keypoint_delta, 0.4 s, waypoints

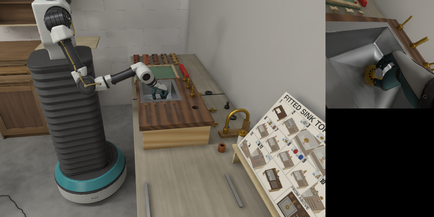R -17 699 1205, 0 100 -2, 83 1 56, 31, tips 15 23 124, 24 70 126, 6 70 125, -10 41 65, -21 40 59. Base. Camera 786, 0 54 84, 100 -1 0

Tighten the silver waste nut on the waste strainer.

R501499499537501484461501520t499501500i500500500m500500500r500500500l500500501 B500500500
